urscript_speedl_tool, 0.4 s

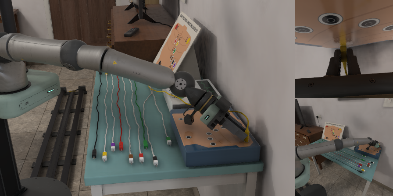R 256 496 884, 74 55 -39, 46 0 89, 11. Base. Camera 567, -1 39 92, 100 3 0

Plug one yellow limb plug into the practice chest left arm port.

speedl(in_tool([-0.001, 0.001, -0.011, -0.01, 0.01, 0.01]), a=5)
rq_move(194)
set_base([0.000, 0.000, 0.000])
